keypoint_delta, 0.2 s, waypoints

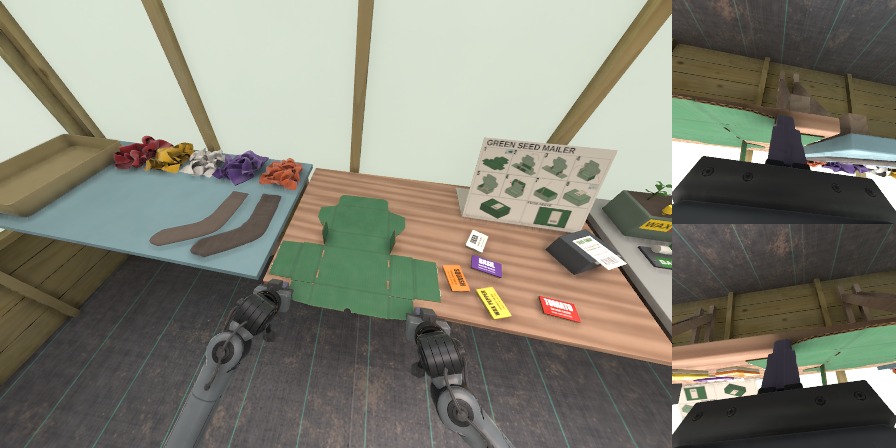R 235 661 260, 15 72 68, -98 3 18, 0. L -159 663 342, 10 72 69, -98 -3 18, 0. Base. Camera 671, 0 74 68, 100 0 0

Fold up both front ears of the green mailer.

R494501501502497501493497503 L505499499499500501508501499 B500500500
